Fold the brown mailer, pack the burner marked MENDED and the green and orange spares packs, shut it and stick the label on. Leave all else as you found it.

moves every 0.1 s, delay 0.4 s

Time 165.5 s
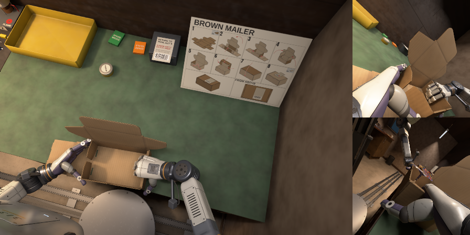C570 R468746281465593508408464514007t584517603i520540614m506537613r490541610l477544601e529677208 L424735289598507482482504402096t510527616i525365606m504367619r485371611l465377586e337687220

Ri499515506m500514508r499508501l498508502
Ri499515505m499514507 Lt492499499m500499500r500500499l497498497
Ri499515504m497514507 Lm500498500l495498496
Ri501516503m496514507 Ll493498496
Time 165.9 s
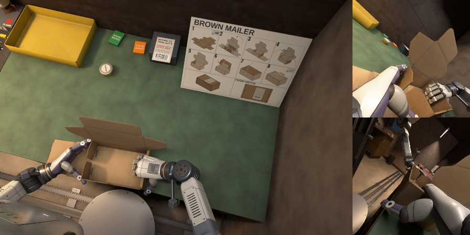C570 R469746281466594508407465514014t584517603i520547618m505545618r488560620l474562608e530676208 L423735289598507483482504402096t507526616i524367608m504370620r485372613l464377587e337687220

Ri501516502m497514507 Ll489499497
Ri501516501m497515506 Lm500501500
Ri501516500m498515506 Ll489499497
R504514498i501513500m499515506 Ll489499496
